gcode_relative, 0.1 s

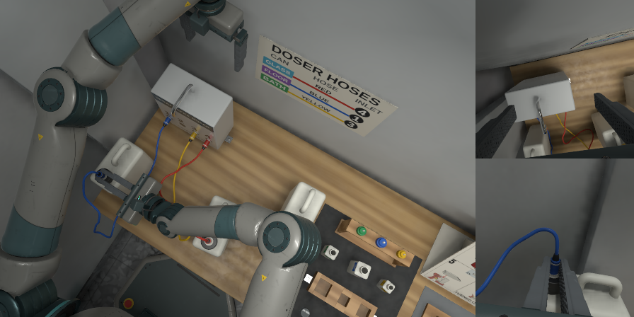R 358 359 1025, -8 96 -25, 100 8 0, 15. L 752 240 1264, 0 0 -100, 0 -100 0, 128. Camera 422 -56 2000, 20 13 -97, 57 -82 0

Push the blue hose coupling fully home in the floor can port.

T1 G91 G1 X0.0 Y0.0 Z0.0 A0.0 B0.0 C0.0 S0.0
T2 G91 G1 X-0.1 Y-0.3 Z0.0
